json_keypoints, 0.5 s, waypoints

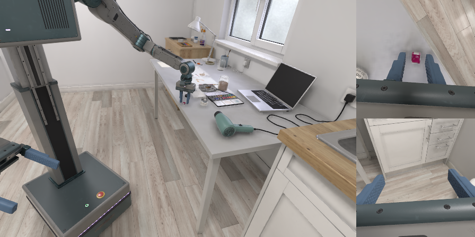R 575 -253 200, 80 46 -39, 54 -83 13, 110. L 387 592 21, 0 0 -100, -97 -23 0, 34. Camera 953 -298 528, -48 71 -52, 81 59 6
{"right": {"points": [479.5, -308.8, 247.2, 539.8, -199.3, 192.3, 610.5, -307.2, 208.7]}, "left": {"points": [387.3, 592.9, 140.7, 361.2, 586.2, 20.7, 413.3, 598.7, 20.7]}}

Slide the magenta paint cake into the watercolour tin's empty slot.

{"right": {"points": [479.4, -308.6, 247.1, 539.7, -199.1, 192.3, 610.3, -307.0, 208.7]}, "left": {"points": [386.1, 593.0, 137.5, 370.8, 589.0, 17.5, 401.5, 596.3, 17.5]}}
